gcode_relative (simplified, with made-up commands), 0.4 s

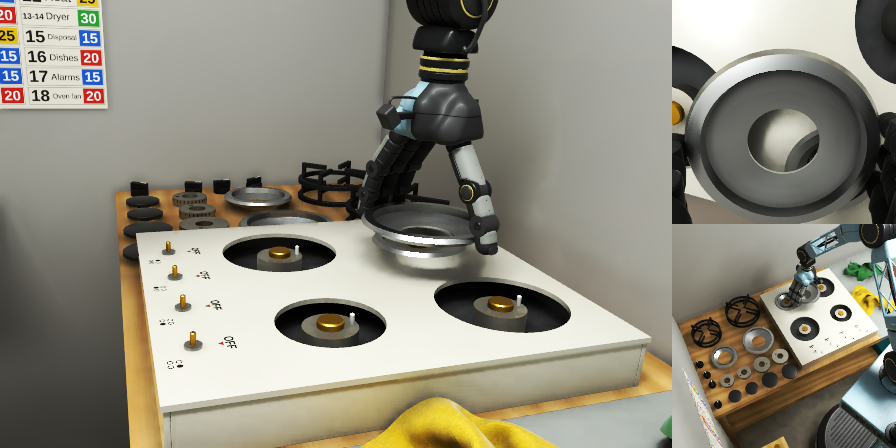R 716 -180 127, 0 2 -100, 0 100 2, 152, tips 0 -97 173, 30 90 178, 0 95 176, -30 91 178. Camera 110 -737 365, 60 74 -30, 78 -62 4

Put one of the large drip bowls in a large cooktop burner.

G91 G1 X-4.5 Y-95.0 Z-13.6
